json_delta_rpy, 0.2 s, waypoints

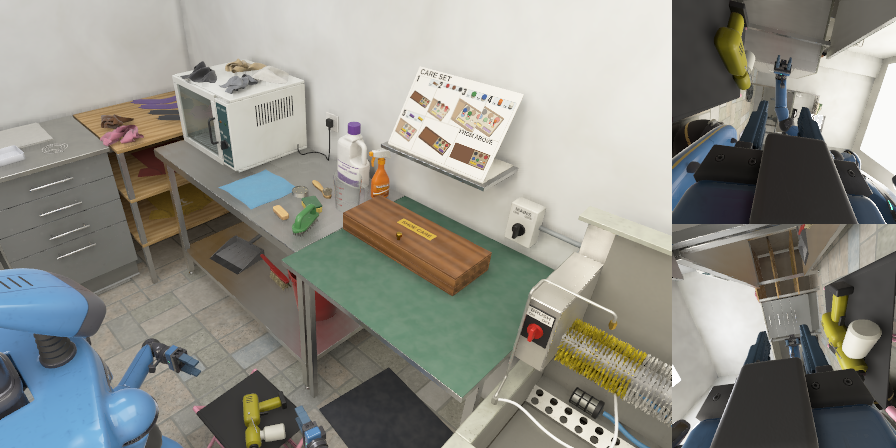R 580 -210 467, 30 95 0, 0 0 -100, 44. L 430 225 469, 32 -95 0, 0 0 100, 44. Base. Camera -52 -1026 1949, 59 59 -56, 71 -70 0

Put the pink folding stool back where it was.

{"right": {"position": {"x": 0.1, "y": 0.0, "z": 20.6}, "rotation": {"roll": 0.0, "pitch": 0.0, "yaw": -0.1}}, "left": {"position": {"x": 0.2, "y": 0.0, "z": 20.7}}, "base": {"forward": 0.0, "left": 0.2, "turn_left": 0.0}}
